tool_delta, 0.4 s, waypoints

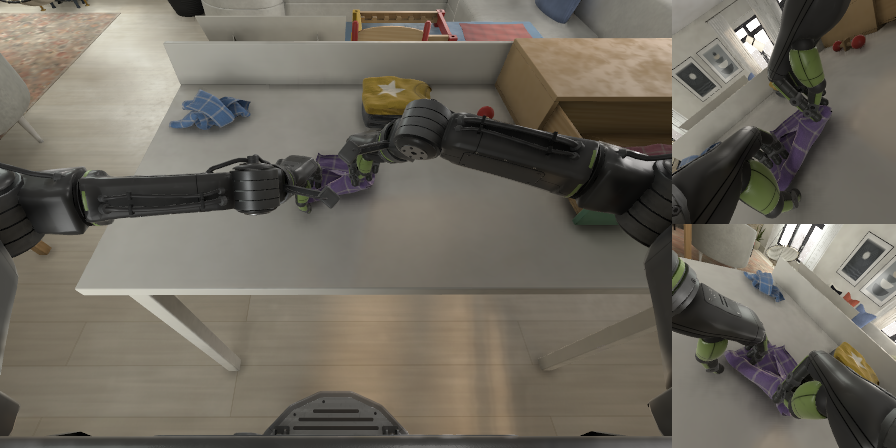R 42 462 445, -10 100 0, -43 -4 90, 0, tips 12 53 120, 21 42 123, 0 56 126, -11 42 119, -28 49 110. L -52 498 434, 12 98 19, -24 21 -95, 43, tips 15 -17 124, 21 -76 125, 4 -76 126, -13 -76 122, -28 -78 109. Base. Head 0 54. Camera 1376, 0 81 59, 100 0 0

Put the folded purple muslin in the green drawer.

R500500500t509531478i497482489m505484492r500500500l500500500 L500500505500500500493t500495500i500505500m500506500r500506500l500505500 B500500500
